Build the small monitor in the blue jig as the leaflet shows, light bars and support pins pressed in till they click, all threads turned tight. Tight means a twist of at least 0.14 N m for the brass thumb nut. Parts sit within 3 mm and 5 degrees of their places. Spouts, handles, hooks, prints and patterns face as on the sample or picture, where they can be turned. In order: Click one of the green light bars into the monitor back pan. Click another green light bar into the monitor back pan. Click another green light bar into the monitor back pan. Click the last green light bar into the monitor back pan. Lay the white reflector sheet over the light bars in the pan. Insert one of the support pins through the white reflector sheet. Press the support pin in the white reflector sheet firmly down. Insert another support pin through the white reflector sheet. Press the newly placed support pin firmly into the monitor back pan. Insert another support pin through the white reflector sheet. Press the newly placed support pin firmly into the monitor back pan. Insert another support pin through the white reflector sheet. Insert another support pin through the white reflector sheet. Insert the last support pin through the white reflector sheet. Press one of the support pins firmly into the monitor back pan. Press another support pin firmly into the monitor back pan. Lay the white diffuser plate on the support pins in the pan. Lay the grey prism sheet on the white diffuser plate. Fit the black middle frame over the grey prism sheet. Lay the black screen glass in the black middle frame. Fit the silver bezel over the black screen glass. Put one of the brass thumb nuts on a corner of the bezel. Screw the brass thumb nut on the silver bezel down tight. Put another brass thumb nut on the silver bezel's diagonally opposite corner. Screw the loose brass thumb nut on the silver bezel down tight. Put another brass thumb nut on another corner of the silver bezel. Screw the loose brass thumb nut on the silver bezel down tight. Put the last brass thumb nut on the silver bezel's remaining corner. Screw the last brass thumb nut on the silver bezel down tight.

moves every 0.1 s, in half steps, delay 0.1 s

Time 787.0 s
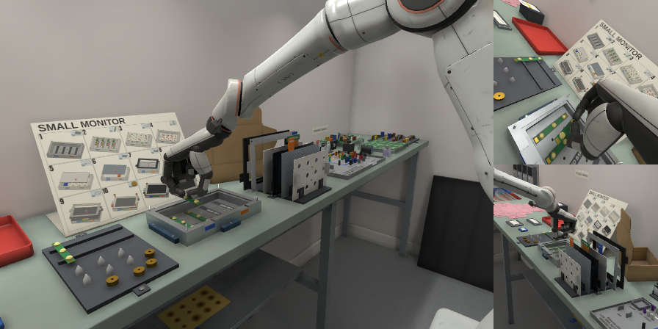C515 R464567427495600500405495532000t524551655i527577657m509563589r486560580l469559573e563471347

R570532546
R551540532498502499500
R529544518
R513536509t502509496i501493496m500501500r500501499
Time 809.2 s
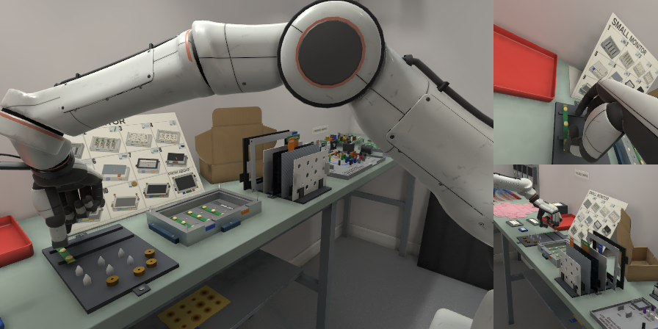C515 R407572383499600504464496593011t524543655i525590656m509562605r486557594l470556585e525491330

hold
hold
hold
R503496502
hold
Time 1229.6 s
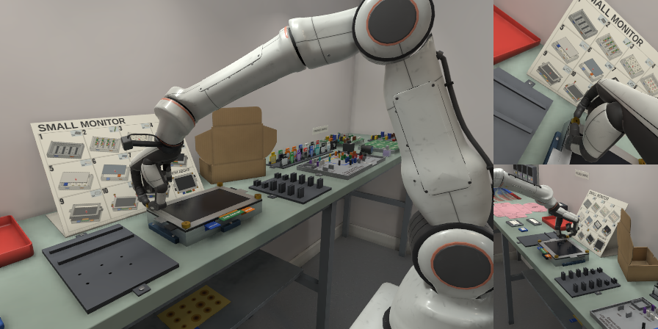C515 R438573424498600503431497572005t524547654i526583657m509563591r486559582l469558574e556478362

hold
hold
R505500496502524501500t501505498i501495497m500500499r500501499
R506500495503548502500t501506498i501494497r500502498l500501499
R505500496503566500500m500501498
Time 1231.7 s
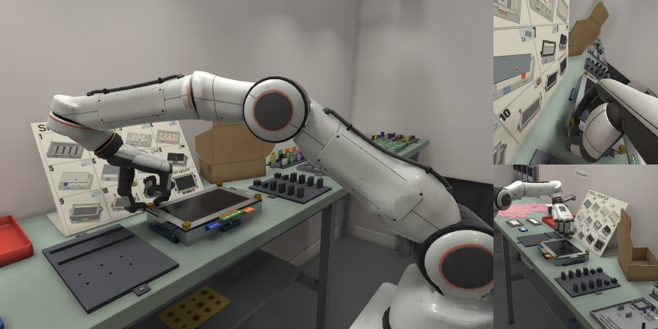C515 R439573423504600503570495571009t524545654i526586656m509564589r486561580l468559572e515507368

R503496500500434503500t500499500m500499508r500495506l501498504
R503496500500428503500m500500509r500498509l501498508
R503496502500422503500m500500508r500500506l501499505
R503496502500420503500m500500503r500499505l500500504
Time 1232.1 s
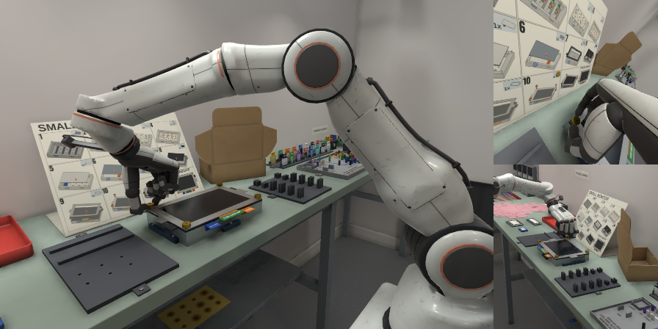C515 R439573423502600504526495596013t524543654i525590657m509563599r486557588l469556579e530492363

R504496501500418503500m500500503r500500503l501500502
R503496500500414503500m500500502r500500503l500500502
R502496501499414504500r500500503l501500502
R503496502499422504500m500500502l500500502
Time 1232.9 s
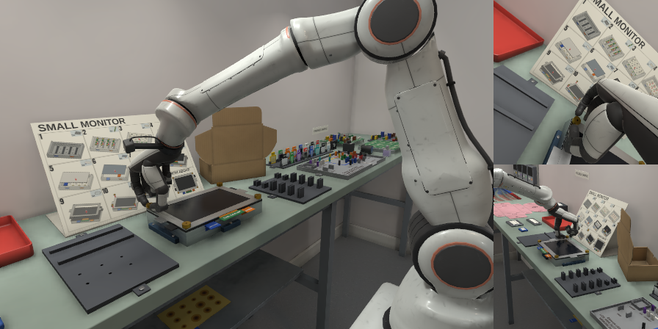C515 R438573424498600504425496566012t524543654i525591657m509562605r486557594l470556584e557478362

R502496504498462503500
R502496504499464502500
R502496501499462502500
R502496501499462502500
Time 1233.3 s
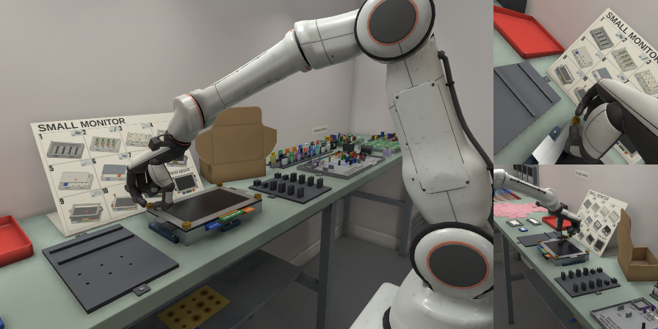C515 R438573424497600503409496542012t524543654i525591657m509562605r486557594l470555585e558478364

R500498503499462502500
R502498501499458502500
R500496503498454503500
R499496502498448503500
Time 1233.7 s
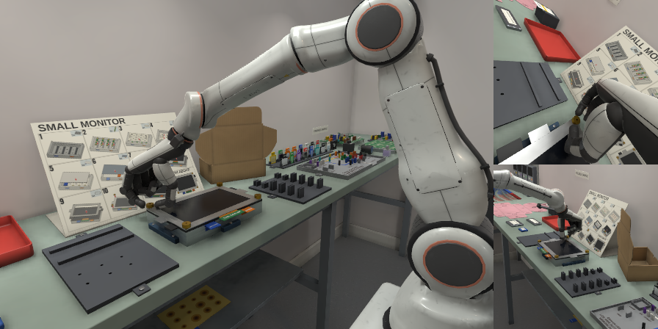C515 R438573424496600502401496512012t524543654i525591657m509562605r486557594l470555585e556479368

R500498500497442500500
R500498500497434500500
R500498500497426500500
R500498500497418500500
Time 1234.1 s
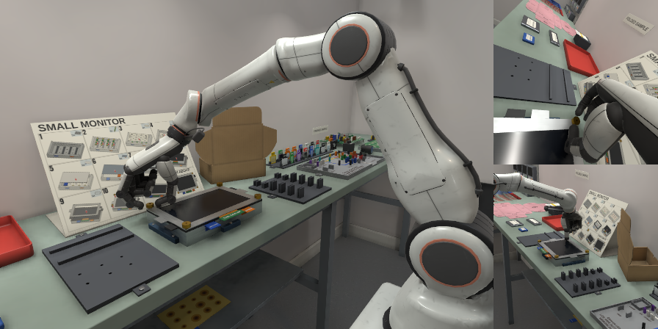C515 R438573424495600500406496466012t524543654i525591657m509562605r486557594l470555585e550484376

R500500500498420499500
R502500501497424498500
R501498498497428498500t500505500i501495500
R501500498497438498500
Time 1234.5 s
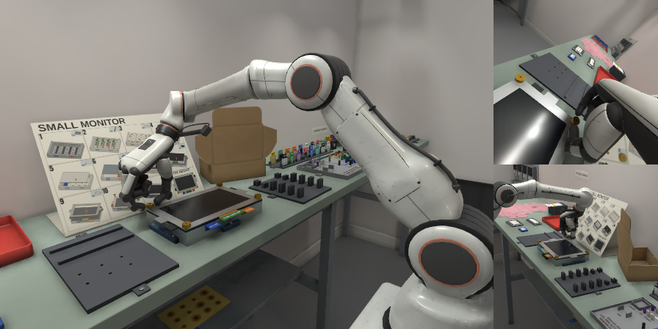C515 R438573424496600498442496419012t524543654i525591657m509562605r486557594l470555585e536497389

R501500498497454498500i500495500
R503500500497478498500t500497500i500495500
Rt500497500i500499499
Rt500500499i500498498m500500499r500501499l500500499
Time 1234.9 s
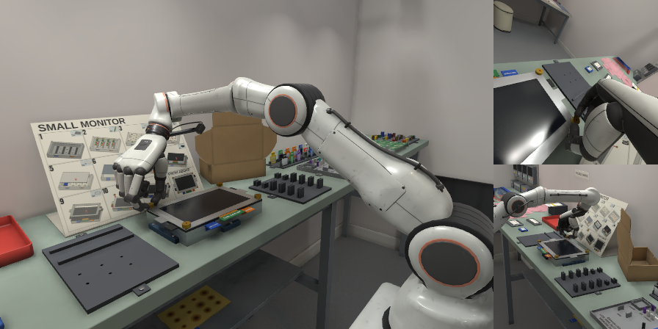C515 R437573423497600496466496406007t524546654i525585657m509562605r486557594l470555585e527510395

Rt501504499i501496498m500500496r500500496l500500497
R502498501t501506498i501495498m500499495l501500496
R502498501500502500500t500502499i500497499m500500495r500500496l501501496
R503498500500522500500t500503500i500496499m500500495r500500496l501501496
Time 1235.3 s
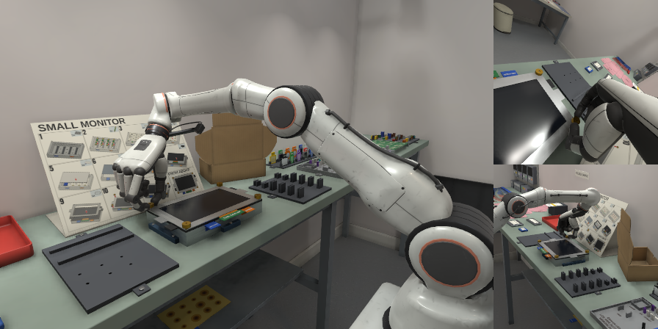C515 R437573423498600496466495406004t525547654i526584656m509561601r486557590l470555581e526510395

R503496500502546501500m500500495r500500496l501501496
R504496501502562501500t500504499m500500496r499501496
R504498501502572501500t501505498i501495498m500500496r499501496l500501497
R504498501500578503500m500500496r499501496l500501497
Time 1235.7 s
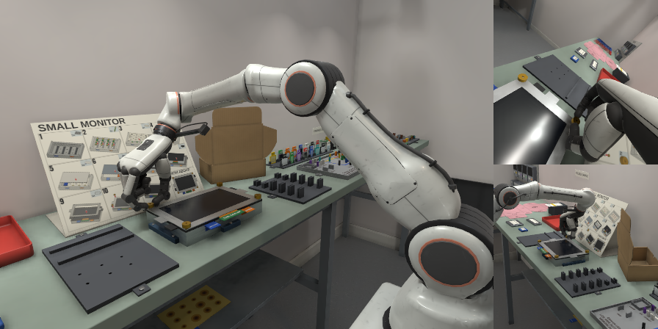C515 R437573424498600497435496424004t524547654i525583656m509561595r486557585l470557577e534500390

R506498502500580503500t501506498i501494498m500500496r500501496l500501497
R506498502503580502500m500501497l500501497
R506496499503576502500m500502498r500502498
R506496499503570502500
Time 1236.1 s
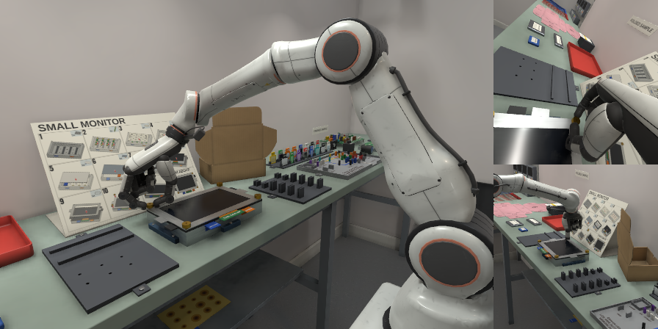C515 R438573424497600499404496474004t524548654i526583656m509562591r486558581l469558573e548485379

R506498499503562502500m500502498r499502499l500501499
R506498499503554502500
R506498499503548502500i501494497r499502499
R504498498503542500500
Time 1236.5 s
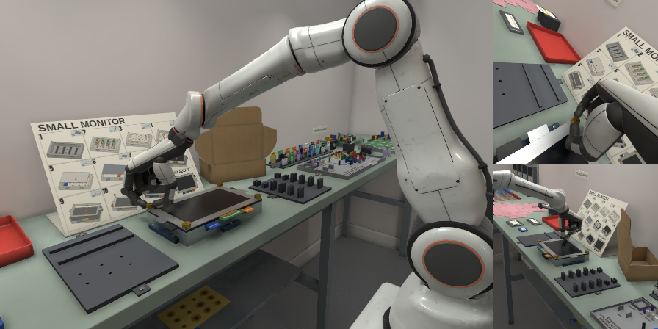C515 R438573424495600500402495519005t524548654i525583657m509564589r486560580l469559572e556479369

R504498498503538500500
R504498498503538500500
R504498498503538500500
R504498498503538500500
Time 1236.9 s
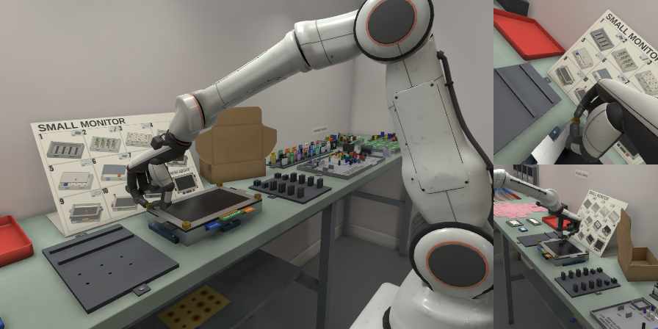C515 R438573424496600502412495547005t524548654i525583656m509564589r485561580l469559572e558478365

R504498498502538501500
R505498496500542500500
R504498498501546498500
R504498498502552497500
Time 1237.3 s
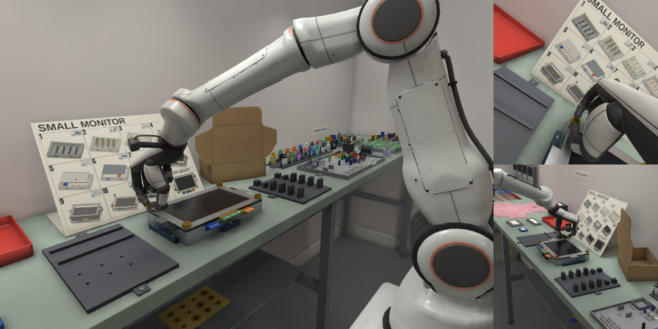C515 R438573424496600503427495568005t524548654i525583656m509564589r485561580l469559572e558477362

R504498498503566500500
R504498498503578500500
R502498497502584497500
R502498497502584497500
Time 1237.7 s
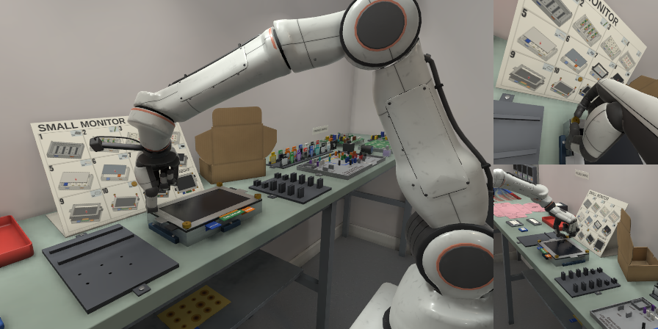C515 R439573424497600504475495597005t525548654i525583656m509564589r485561580l469559572e550480361

R501498498501582498500
R501498498500580497500
R501498498500580497500
R501498498500572497500
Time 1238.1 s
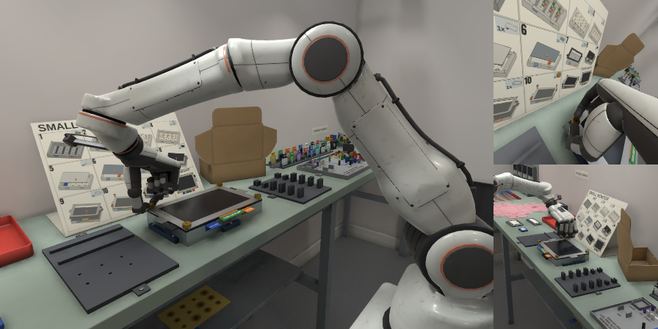C515 R439573423500600505536495593005t524548654i525583656m509564589r485561580l469559572e533490363

R501498498500568497500
R503498500500562497500t501505498
R501498498498554499500t500502499i500498499
R501498498498542499500t500499500i500501500
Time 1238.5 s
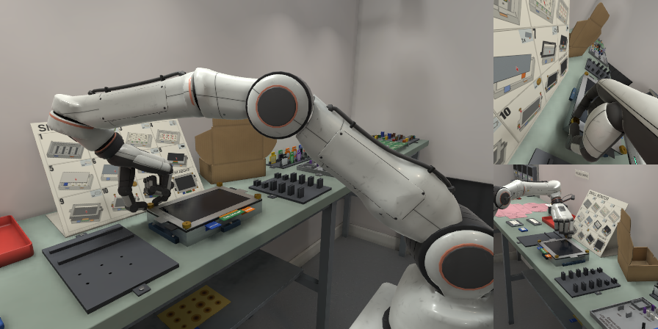C515 R439573423503600504576495565005t524548654i525583657m509564589r485561580l469559572e517506367

R503500500498512499500i500501500
R504500501498480499500t500498500i500501500
R506498499500458500500t500497500i500502500
R503498500500448500500t500495500i499504500
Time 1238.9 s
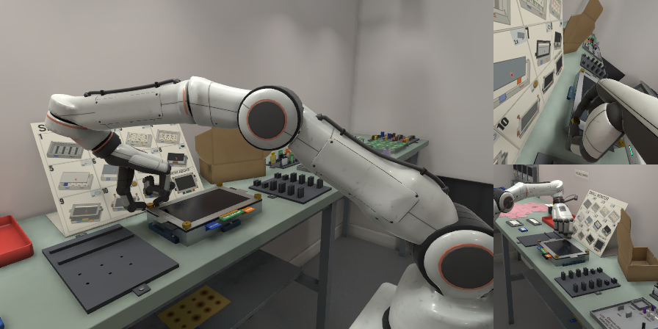C515 R439573423504600503577495564008t524546654i525585657m509564589r485561580l469559572e513511369

R503496500499442502500
R503496500499434502500t500499500i499503499m500498507r501497504l501498505
R504496501500428503500m500497510r501497509l500498504
R504496501500424503500i500501500m499498512r501498506l500497508
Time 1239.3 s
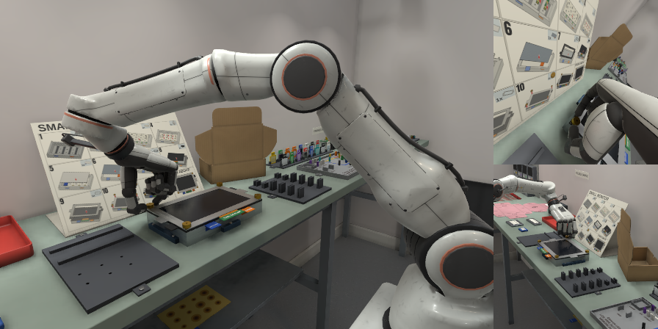C515 R439573423503600504546495589013t524542654i525589657m509564590r486560580l469559573e526496364

R504496501500420503500m499500509r500499503l500499505
R504496501500418503500m500500506r499500503l501500504
R504496501500418503500l501500502
R502496501500418503500m500500502r500500503l501500502
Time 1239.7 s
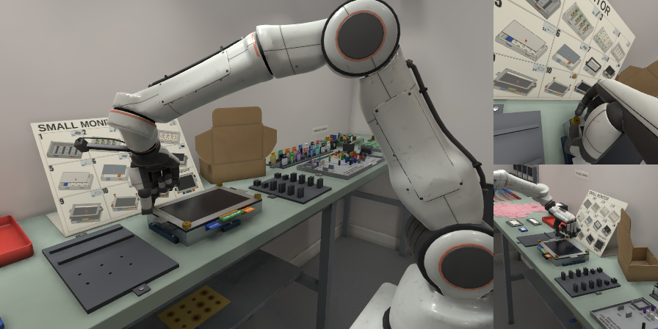C515 R439573423500600505480496598012t524543654i525590657m509561603r486558588l469557581e544483361

R502496501499422504500r500500503l500500502
R503496502499436504500r500500503l501500502
R503496502499446504500r500500503
R503496502499454504500m500500501l501499501
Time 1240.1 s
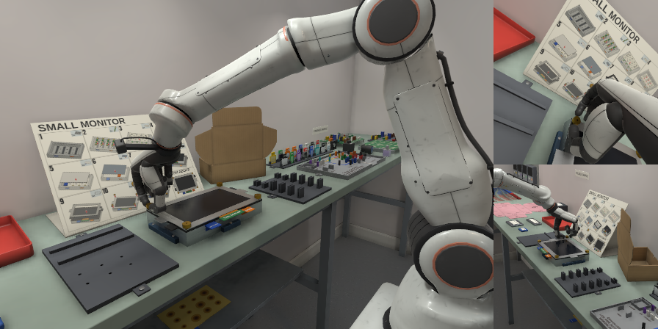C515 R438573423498600504432495573012t524543654i525590657m509561605r486558592l469556583e556478362

R503496502499460502500l500499501
R503496502499462502500l500499501
R500496503499462502500
R500496503499462502500
